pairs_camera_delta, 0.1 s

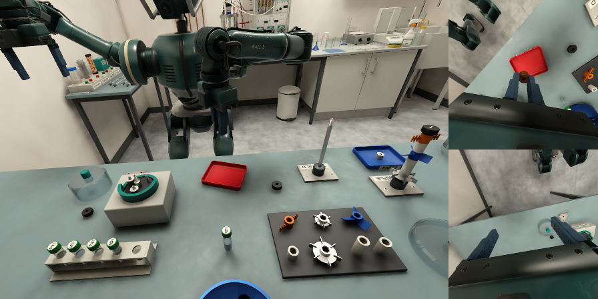R -525 -221 586, 7 82 57, 100 -7 -1, 110. L -11 -58 551, 7 81 58, 57 45 -69, 18. Base. Camera 1203, -7 -82 -57

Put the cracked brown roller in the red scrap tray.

R: position x=-1 y=+0 z=+0 rotation rx=+0.0 ry=+0.0 rz=-0.1 | L: position x=-1 y=-1 z=+0 rotation rx=+0.0 ry=+0.1 rz=+0.0 grip=-4 | base forward=-1 left=+8 turn_left=+0.1
